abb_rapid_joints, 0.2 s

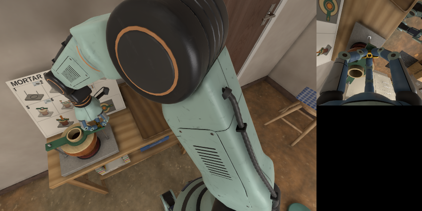R joints -36 25 98 -5 51 -144, 399 299 174, 0 0 -100, -100 -6 0, 13, tips 0 -13 146, 12 7 145, -14 8 146. Torso joints 285. Base. Camera 39 183 706, 54 -22 -82, -38 -93 0
MoveAbsJ [-36.5,25.1,98.1,-5.3,51.3,-143.9], vmax, fine, tool0;
g_MoveTo 13.1;
Set_thumb [0.0,-13.2,145.8];
Set_index [12.2,7.3,145.4];
Set_middle [-14.2,8.1,145.7];
Set_torso [285.5];
Set_base [0.0,0.0,0.0];

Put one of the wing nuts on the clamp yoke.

MoveAbsJ [-36.4,25.0,98.4,-5.3,51.0,-117.6], vmax, fine, tool0;
g_MoveTo 0.0;
Set_thumb [-1.0,-7.2,142.8];
Set_index [4.2,6.3,142.4];
Set_middle [-0.2,-0.9,137.7];
Set_base [0.0,0.1,0.0];
